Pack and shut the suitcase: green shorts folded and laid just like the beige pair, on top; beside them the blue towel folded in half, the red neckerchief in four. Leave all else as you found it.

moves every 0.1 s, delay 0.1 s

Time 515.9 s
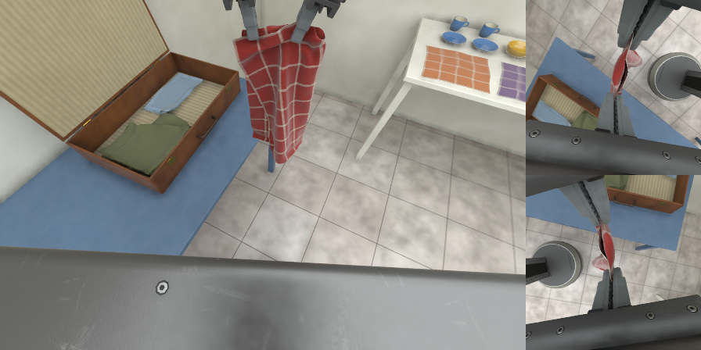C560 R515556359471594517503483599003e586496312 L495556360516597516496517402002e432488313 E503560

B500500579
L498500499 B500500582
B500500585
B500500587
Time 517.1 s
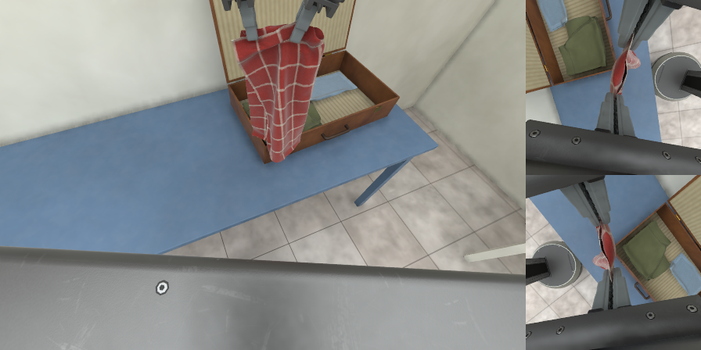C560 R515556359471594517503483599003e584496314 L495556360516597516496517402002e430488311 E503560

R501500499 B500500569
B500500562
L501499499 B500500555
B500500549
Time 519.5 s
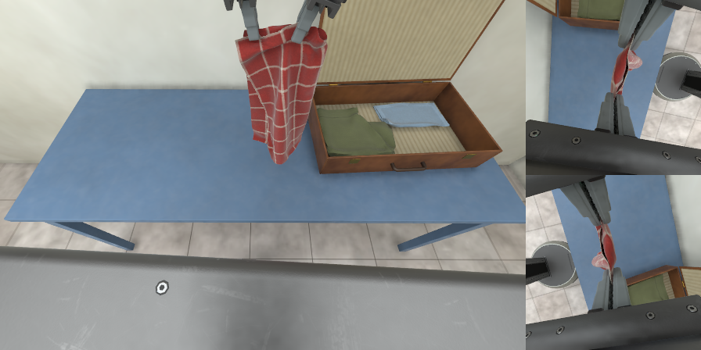C560 R516556359471594517503483599003e587496312 L496556360516597516496517402002e433488313 E503560

hold
hold
hold
hold
hold
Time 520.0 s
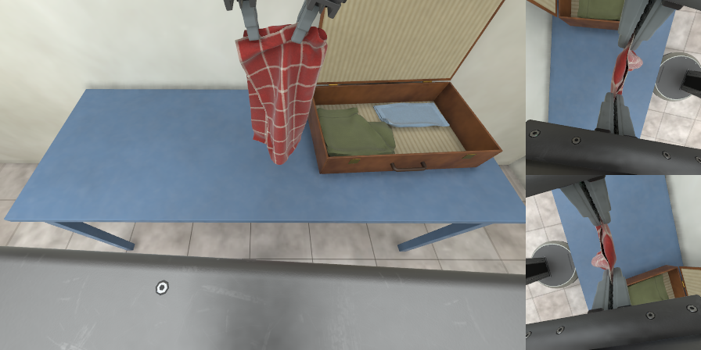C560 R516556359471594517503483599003e586496312 L496556360516597516496517402002e433488313 E503560

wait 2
R498500495 L498500495
R496501490 L496501490499500500500
R493502484499499500500 L493502483
R491503479498499500500 L491503478498499500500
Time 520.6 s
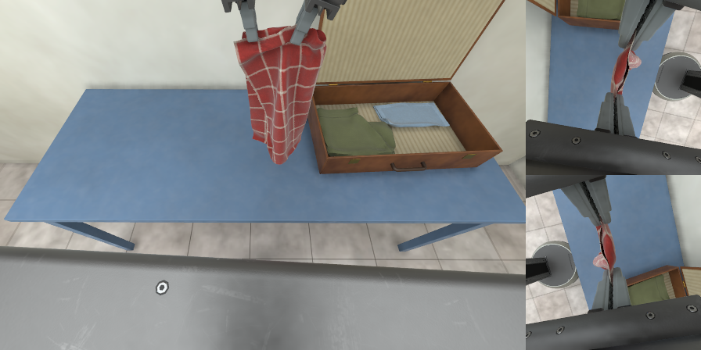C560 R515557357471594517503483599003e587496312 L495556358516597516496516401002e429488313 E503560

R490505475497499500500 L490505474498499499500
R490506472497499499500 L489507471497499499500
R490508470497499499500 L489509469497499500500
R490508470497499499500 L490509469497499500500
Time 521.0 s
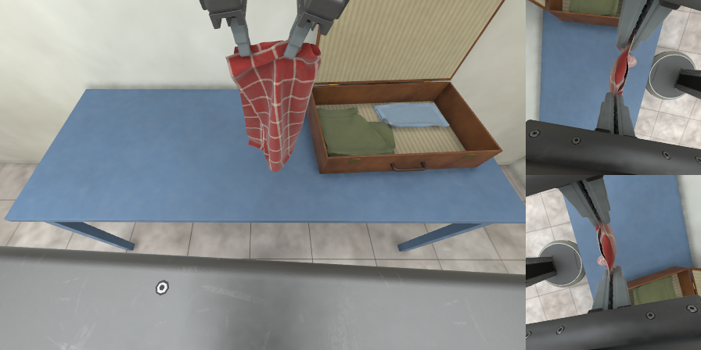C560 R511559347472595514502486599003e587497312 L491559347517598513498514401002e421489313 E503560

R491510471497499500500 L492510469497499500500e484502498
R493510471497499500500 L493511470497499500500e486502498
R494511472497498500500 L494511471497499500500e488503499
R495511472 L495512472497499499500e489504500
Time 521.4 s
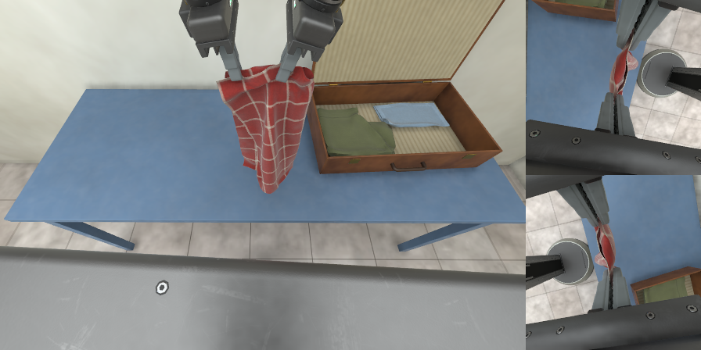C560 R508563335472596510501490599003e587498313 L488563334517598510499511401002e415490312 E503560

R496512472497499500500 L496512472497499499500e491505501
R497512471497499500500 L497513471496499500500e494505502
R498513470496499500500e500503502 L498513470496499500500
R499514469496500500500 L499514469496500500500
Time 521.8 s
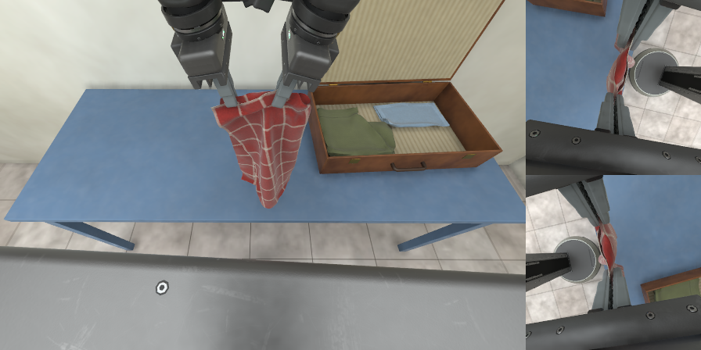C560 R506568323472596506499493600003e587500314 L486568323517598506501506400002e412491312 E503560

R500517469496500500500 L500516469496500500500
R500518470496500500500 L500518469496500500500
R500519472496500500500 L500520472495500500500
R500520475496499500500 L501521475496500500500
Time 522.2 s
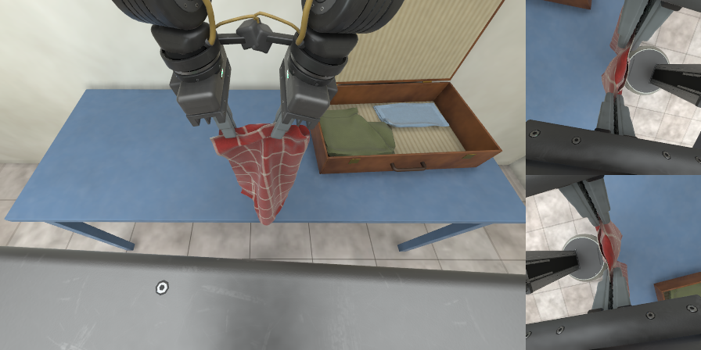C560 R506574312472596502500498600003e587502316 L486574312517598502501502400002e413494314 E503560

R501523479496499500500 L500522480496500500500
R501524484496500500500 L500523485496500500500
R500527488496500500500 L500528489496500500500
R499530492497500500500 L500531492497500500500e510519513
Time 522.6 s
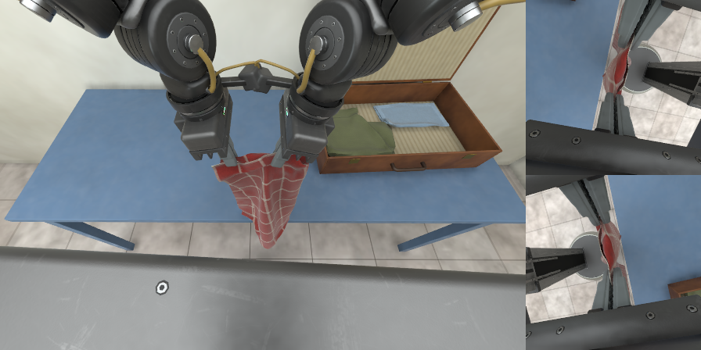C560 R506585302472596496499504600003e585510320 L486585302517598496501496400002e416501320 E503560

R500532495498500500500 L500532495498500500500
R500532497498500500500e495523509 L500531497
R500531499 L500532499499500500500
R500531501 L500531500
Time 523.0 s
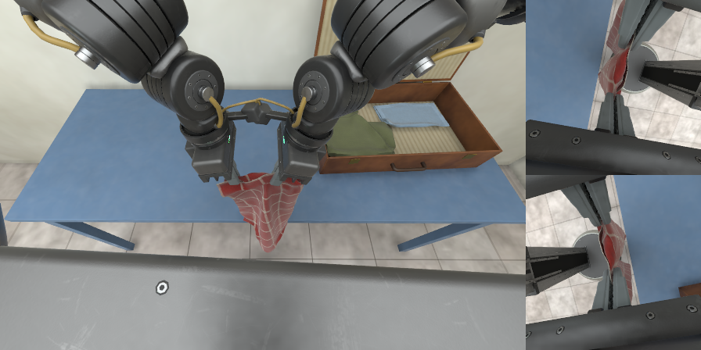C560 R506598300473596493499507600003e582520324 L486598300517598494501493400002e420510326 E503560

R500531501 L500531501
R501532501 L500532501
R501532501501500500500 L500532501501500500500
R500530501502500500500 L500529501502500500500
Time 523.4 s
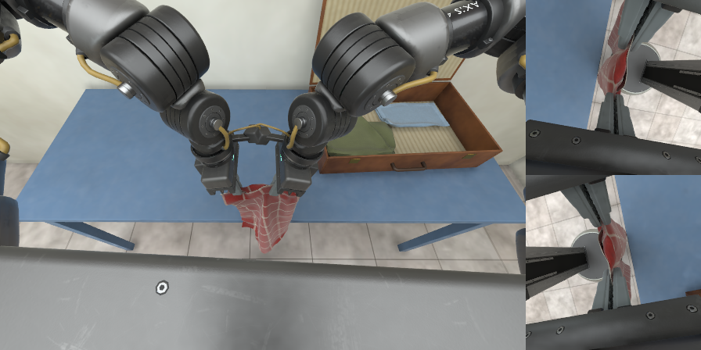C560 R506611301473596493499507600003e581532327 L486611301517598493501493400002e423522330 E503560

R500519500 L500518501
hold
L499500499
hold
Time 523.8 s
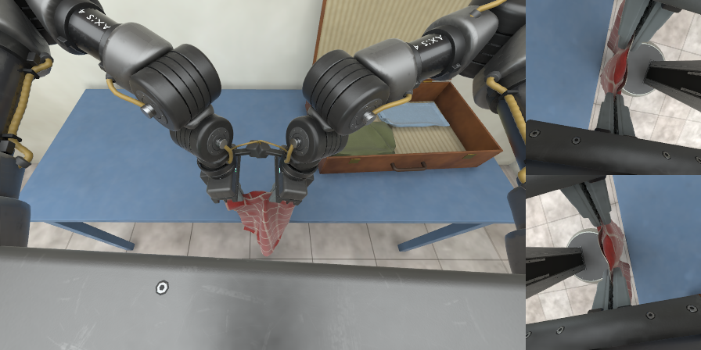C560 R506617301473596494499506600003e579536328 L486617301517598495501494400002e424527332 E503560

hold
hold
R500512502501500500500 L501513502501500500500
R500525503 L500526502
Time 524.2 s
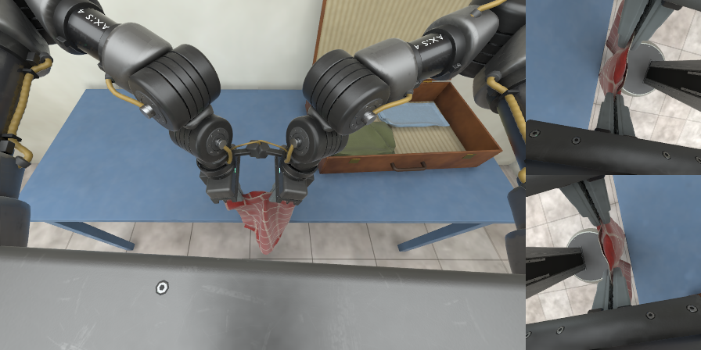C560 R506617301473596494499506600003e579536328 L486617301517598495501494400002e424527332 E503560

R500533502502500500500 L500533502502500500500e508528506
R500532503502500500500 L500532503503500500500
R500531501503500500500e496526501 L500531502503500500500e506516504
R500532501503500500500e497526500 L500531500502500500500e505531502
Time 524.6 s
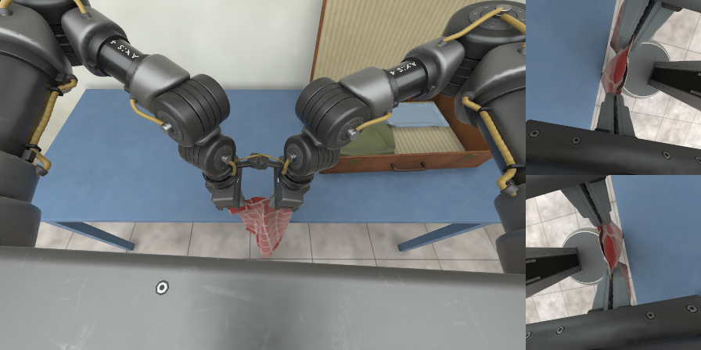C560 R506629302473596496499503600003e578547329 L486629302517598497501497400002e427537334 E503560

R500531501503500500500e498527499 L500531501503500500500e503536502
R500531502503500500500e500528498 L500531502
R500532502e501528497 L499532503503500500500
R500531502502500500500 L500531502503499500500
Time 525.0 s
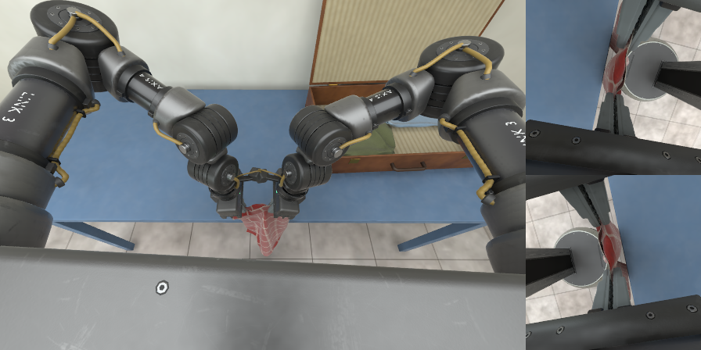C560 R506642303473596500499499600003e577558329 L486642303517598500500500400002e428550335 E503560

R500532502504500500500 L500532501504500500500
R500532502506500501500 L500533502505500500500
R500533502507500501500 L500534503506500500500
R500534503507500500500 L500534504507500500500
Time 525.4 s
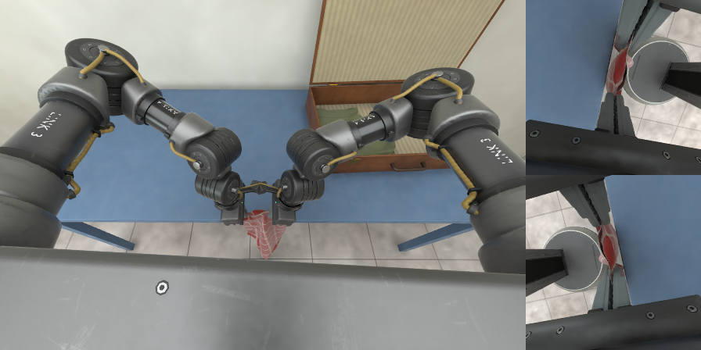C560 R506655304472596505499494600003e577570327 L486655304517598505501505400002e429563333 E503560

R500534504507500500500 L500533504508500500500
R500532505508500500500e500526491 L499532505508500500500e503528493
R501527507508500500500 L500527507508500500500
R500522510508500500500 L500522510508500500500
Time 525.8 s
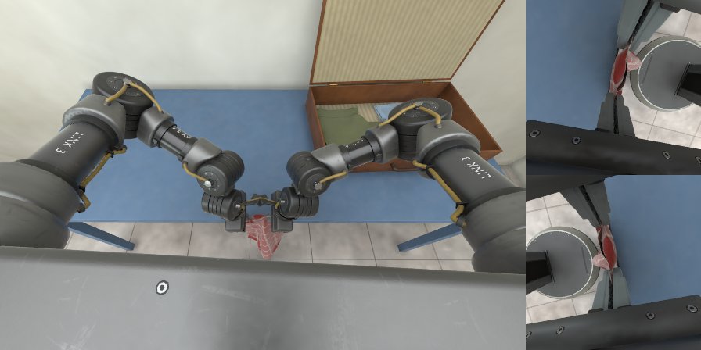C560 R506670306472595516499483599003e578584322 L486670306517597517501517401002e430578330 E503560

R500518519508500500500 L500518519508500500500
R500515528508500500500 L500515528508500499500
R501510533507500500500 L500510533507500499500e488501498
R501505534505500500500 L499505534505500500500
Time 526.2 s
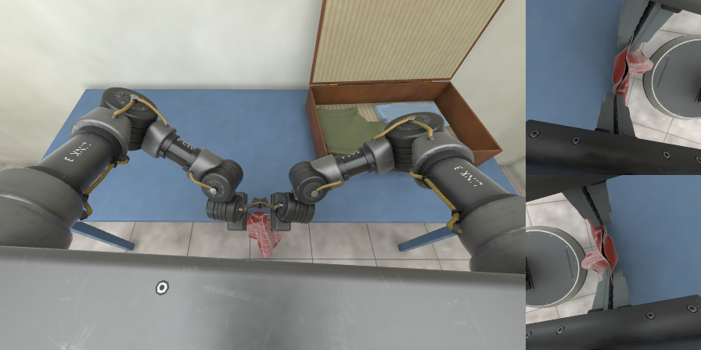C560 R506677313472593525499474596003e579588320 L486677313517595526500526404002e428582329 E503560

R500501533504500500500e503492503 L500501533503500500500
R500500532e501492504 L500500531502500500500
R500499532502500501500e500491504 L500500532502500499500
R500500531 L500500531
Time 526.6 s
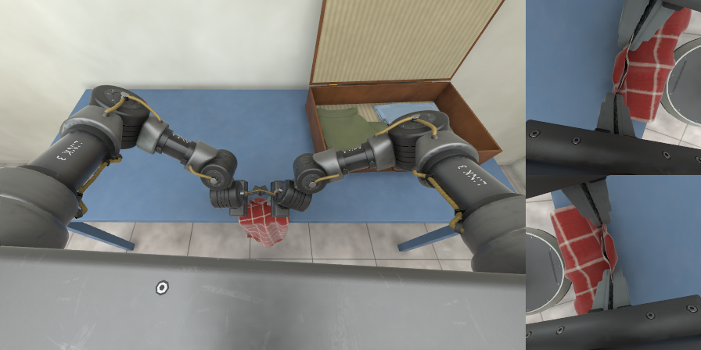C560 R506679326472591530499468595003e581586321 L486679326517594531500531405002e425580329 E503560

R500500529502500500500 L500499529502500500500
R500499526 L500499526
R500499519 L501500519
R500499514501500500500 L500500514
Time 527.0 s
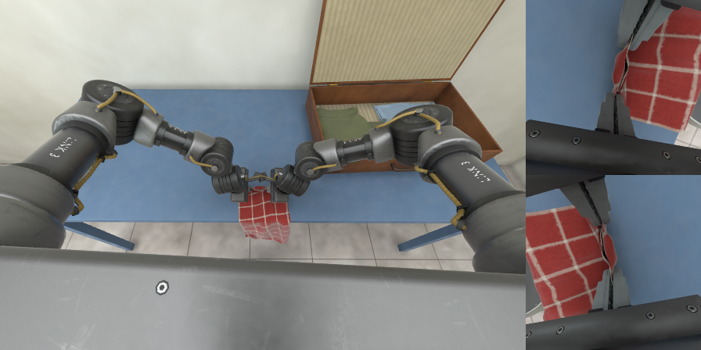C560 R506679339472591532499467594003e580583322 L486679339517593533500534406002e423577329 E503560

R500500507 L500500507
hold
hold
hold
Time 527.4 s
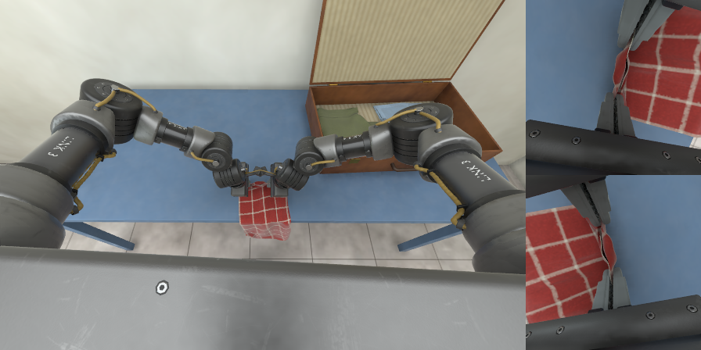C560 R506679342472590532499466594003e580583322 L486679342517593533500534406002e423577329 E503560

hold
hold
hold
hold
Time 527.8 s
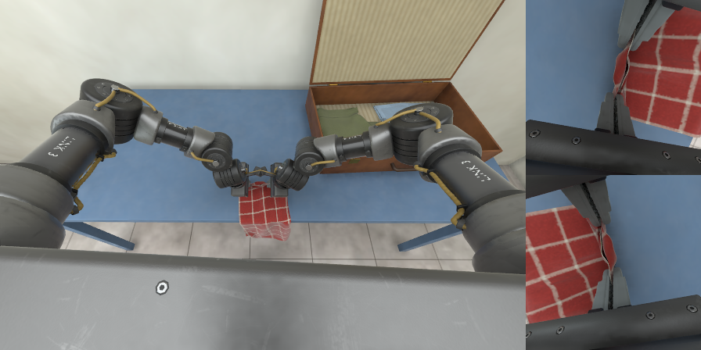C560 R506679342472590532499466594003e580583322 L486679342517593533500534406002e423577329 E503560

R500499500
hold
hold
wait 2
R500500502 L500500502e502497501
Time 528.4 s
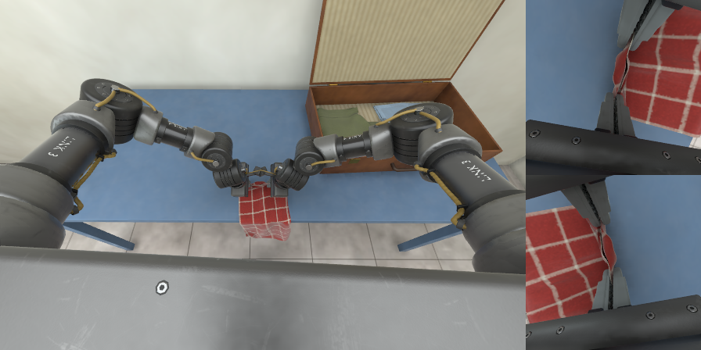C560 R506679342472590532499466594003e580583322 L486679342517593533500534406002e423577329 E503560

R500500504 L499500505501500500500
R499500508 L499500508
R499500510501501500500 L499500511501500500500
R499500513 L499499513
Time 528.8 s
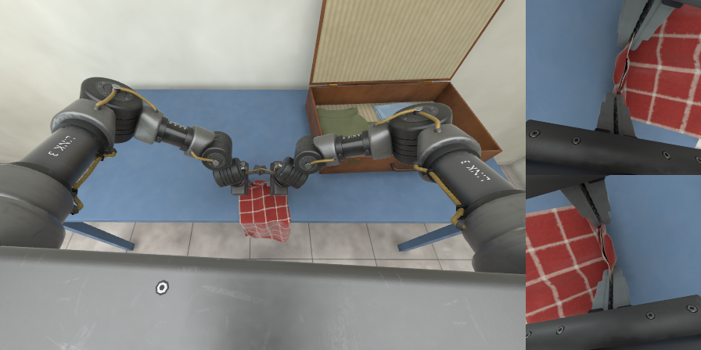C560 R506679344472590532499466594003e580583322 L486679344517593534500534406002e423576330 E503560

R500501514501501500500 L499500515501500500500
R500501515501501500500 L499500515501501500500
R500500515 L500500516
R499500515502501500500e495497502 L499500516501501500500
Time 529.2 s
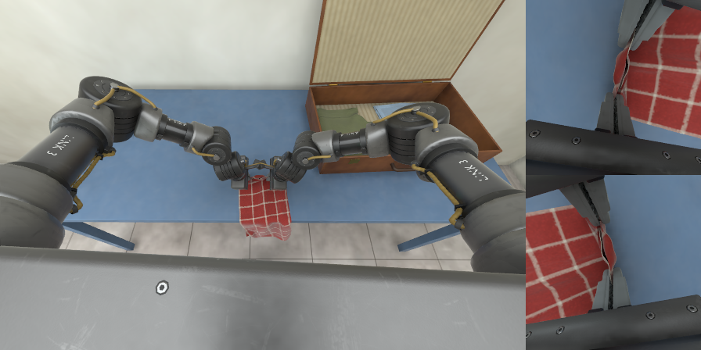C560 R505679351473590534501465594003e578583322 L485679351517592535499535406002e423576330 E503560

R499500515 L499500516
R499500515 L499500515502501500500e502498501
R499500516501501500500 L499500515e502497501
R499500515 L499501515e502498501
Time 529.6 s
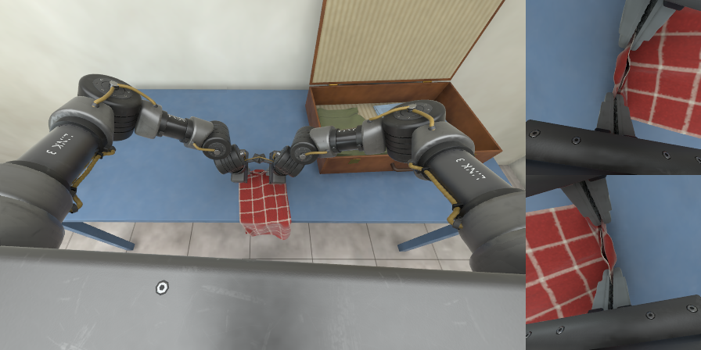C560 R505679356473590535501464593003e576582323 L485679357518592536498537407002e423575330 E503560

R500500515501501500500 L499500515501500499500e502498501
R500500515 L499500515e500500500
R499500516502501500500 L499500516501501500500e502500500
R499501515 L499501516502501500500e503501500
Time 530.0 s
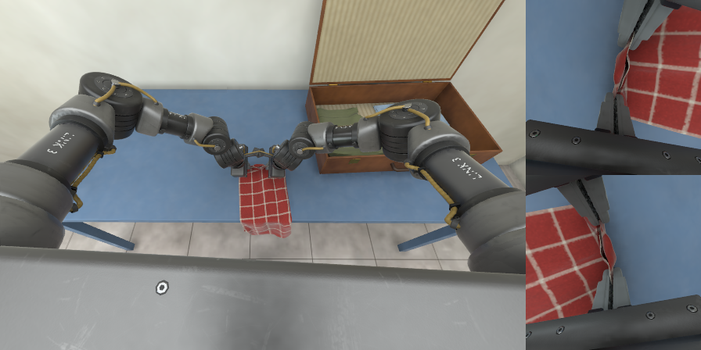C560 R505679363473589537502463593003e574582323 L484679363518591537498538407002e424574330 E503560

R500501515502500500500 L499501515
R500500515 L499501515
R499500515502500500500 L499500516501500500500
R499500515502501500500 L499500516502500500500
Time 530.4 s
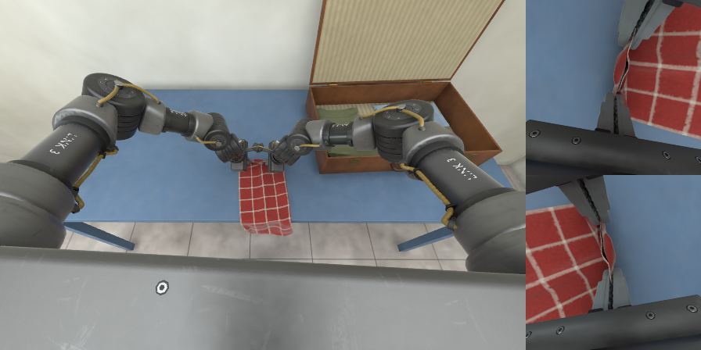C560 R504680370474588539503460592003e571582323 L484680370519590538498539408002e425575330 E503560

R499501515 L499501515
R500501515501501500500 L499501515502501500500
R500501515 L499500515
R499501513501500500500 L499500514
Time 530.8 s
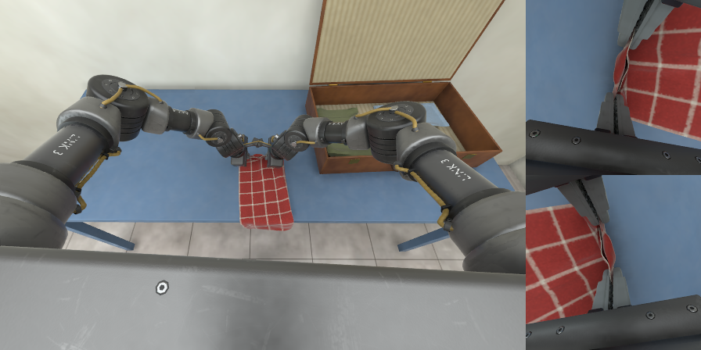C560 R504680375474588540504459591003e568583323 L484680376519590540497541409002e426576330 E503560

R499500512502500500500 L499500512501500500500
R500500509 L500500509
R500500506 L500500507501500500500
R500500503
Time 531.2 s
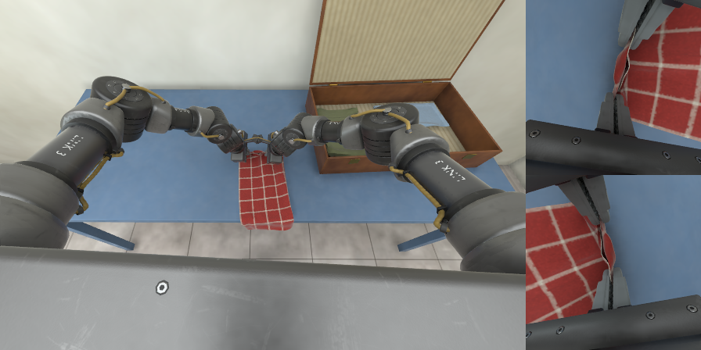C560 R504681380474587542504458591003e565584323 L483680381519589541497542409002e428576330 E503560

hold
hold
hold
R500499500
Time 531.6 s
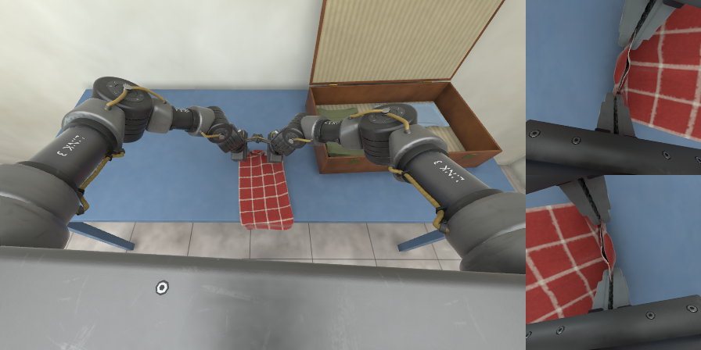C560 R504681380474587542504458590003e565584323 L483680381519589541497542410002e428577330 E503560

hold
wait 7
R500500502 L500500502
R500500504 L500500504
R500500507 L500500507
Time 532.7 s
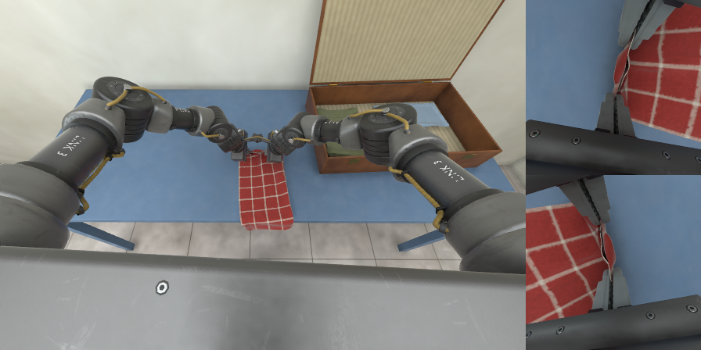C560 R503680381474587542504458591003e565584323 L483680382519589541497542410002e428577330 E503560

R500499508500501500500 L500500508
R499499507 L500500508
R499500505 L500500506500501501500
R500500503
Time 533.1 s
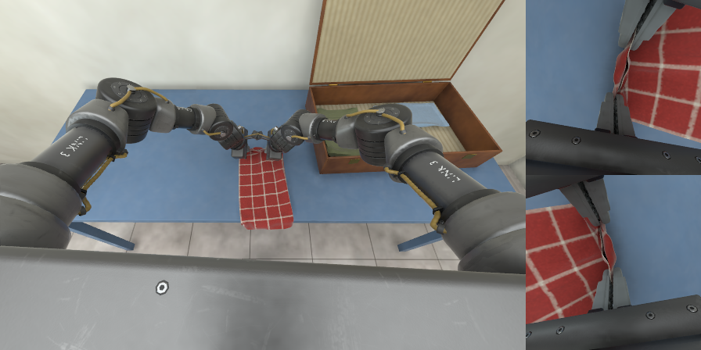C560 R503680384474587542505458591003e562584323 L483681385519589541497542409002e430577330 E503560

R500500501
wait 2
L500500500
hold
R500498500 L500499500
R500496499 L500496499
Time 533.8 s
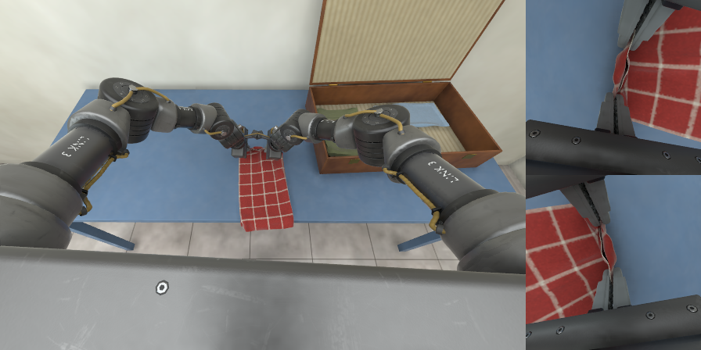C560 R503680384474587542505458591003e561585322 L483681385519589541495542409002e431577330 E503560

R501492498499499500500 L500492497499499500500e499491503
R501488496 L500488496
R501485495498499500500e507485506 L501485494499499500500
R501484493498499500500 L501484493498499500500
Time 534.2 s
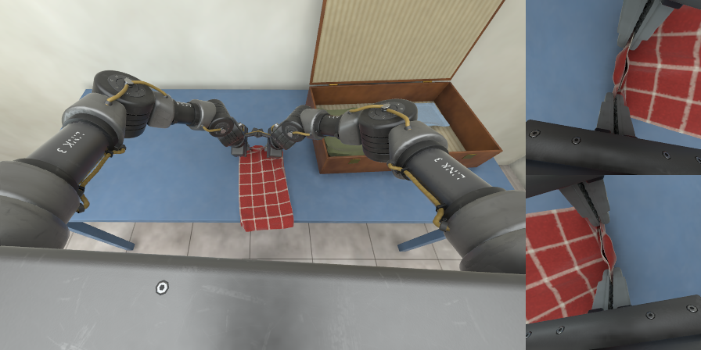C560 R503677383474588541504459591003e564582323 L483677384519590540496541409002e430574331 E503560

R501482493498498499500 L500483492498498500500
R501484491498498499500 L501483491498498499500
R500484491498498500500 L501484490
R501486491 L501486489498499500500
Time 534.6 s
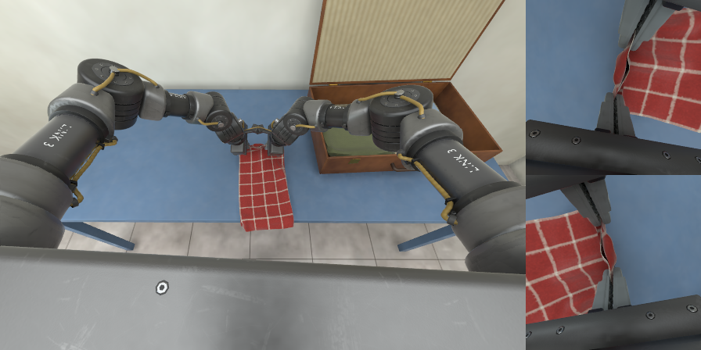C560 R504669379473589537501462592003e568575326 L484669380518591538499539408002e426568332 E503560

R501486490499499500500 L501486489498499500500
R501488489498498500500 L501487489498498500500
R502487489 L501488487499498500500
R502488488499498500500 L502488486499498500500e500488502
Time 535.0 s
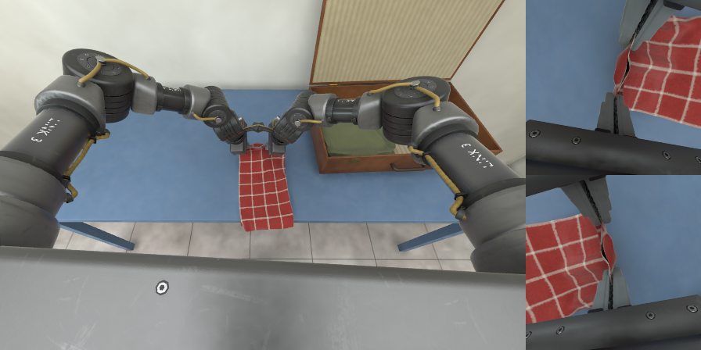C560 R504664375473590535499464593003e572571327 L484664375518591536501537407002e424564333 E503560

R501489486499498500500 L501489485499498500500e500488502
R501489486499498500500 L502489484499498500500e498491501
R501489485499498500500 L501490484
R501490484499498500500 L501490483499498500500
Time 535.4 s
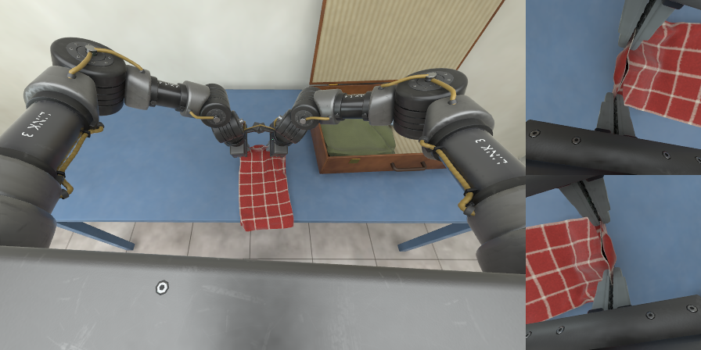C560 R505659370472590533497465593003e576568327 L485659369517592536503536407002e423560333 E503560

R502492484499498500500 L501492483
R501493486499498500500 L502493484499498500500
R501494488e504493501 L502495487
R501496491 L501497490
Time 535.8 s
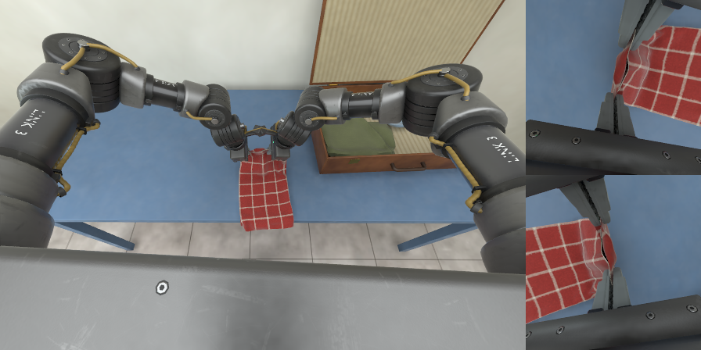C560 R505656364471590531495466594003e579565327 L485657363516592535506535406002e422558333 E503560

R501498494 L500498494
hold
R500500499500499500500
hold
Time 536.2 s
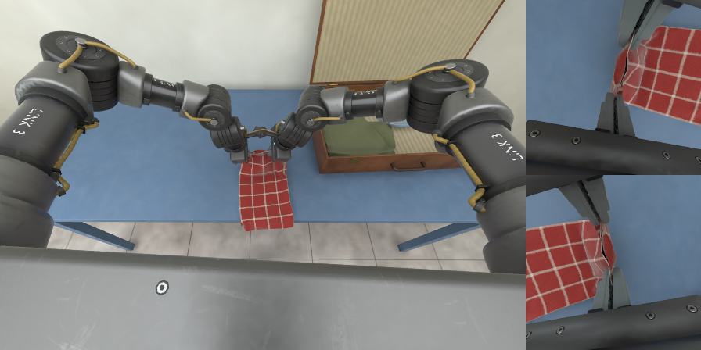C560 R506656362471590531495466594003e580564327 L486656361516592535506535406002e422558333 E503560

hold
hold
B493500500
B478500500
B463500500
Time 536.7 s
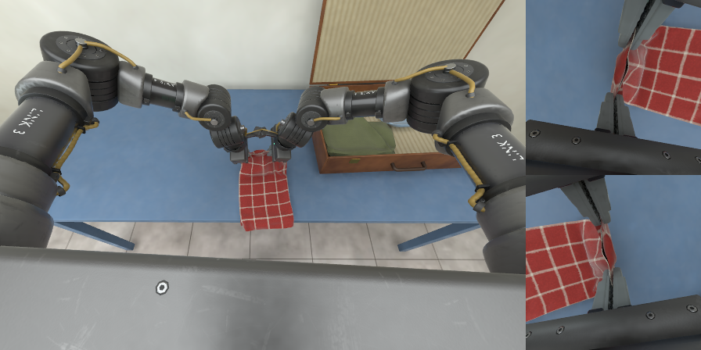C561 R506656362471591531494466594003e580564324 L486656360516592535506534406002e422558330 E503560

L500496494 B455500501
B458500501
B470500501
hold
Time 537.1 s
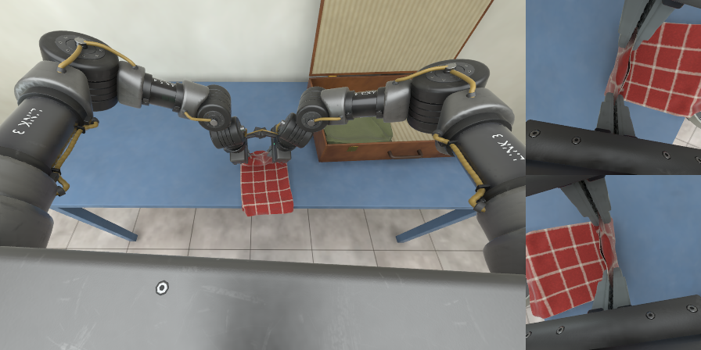C560 R506655362471590531494466594003e580564328 L486655361516592535506535406002e422558334 E503560

hold
hold
R500502503499500500500
hold
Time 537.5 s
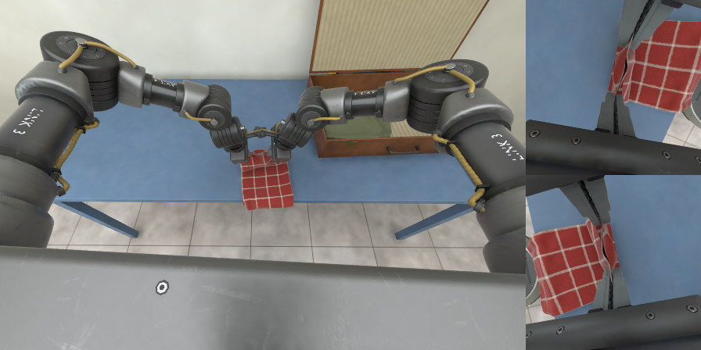C561 R506657361471591530494467594003e580564325 L486657360516593534506534406002e422558330 E503560

hold
hold
hold
hold
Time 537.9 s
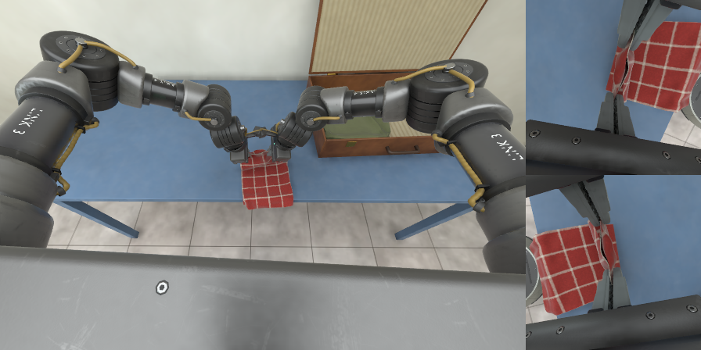C560 R506655363471590531494466594003e580565329 L486655362516592536506535407002e422558335 E503560

hold
hold
hold
R501499497 L501499497
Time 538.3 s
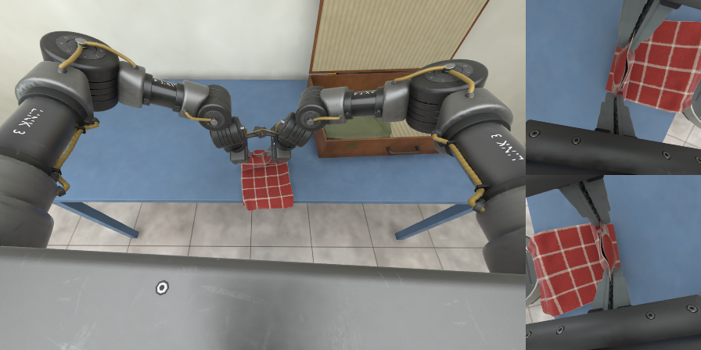C560 R506656362471591531494466594003e580564328 L486656361516592535506535406002e422558333 E503560

R502501497501499500500 L502501497501499500500
R503501495 L503502494
R504501491502498500500 L504501490501498500500
R505501489502498500500 L505501487502498500500
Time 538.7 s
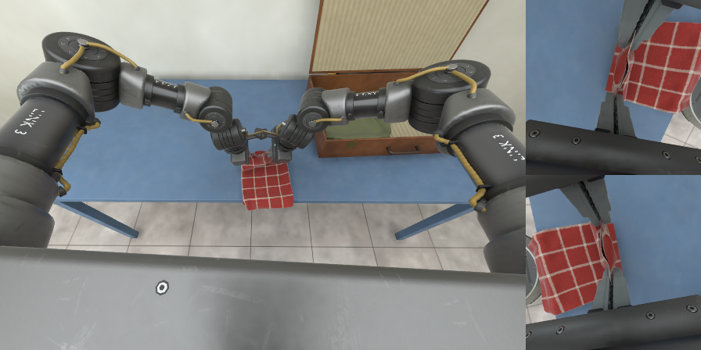C560 R506656361470590531493465594003e581565327 L486656359516592536507535407002e423558333 E503560

R505502487502498501500 L506502486502498501500
R505503488502498501500 L506503486502498501500
R505504488503498500500 L505504487502497500500
R505504489503498500500 L504504486503498500500
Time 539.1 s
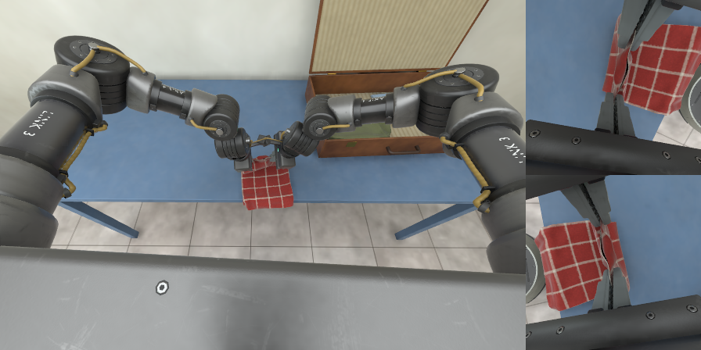C560 R508657356469589533491462592003e585566326 L489657354514591539509538408002e426560334 E503560

R503504488503497500500 L504504487503498500500
R503504488502497501500 L503504487502498501500
R503505488502498501500 L503505487502497501500
R503506489503498501500 L503506488503498501500e515505500
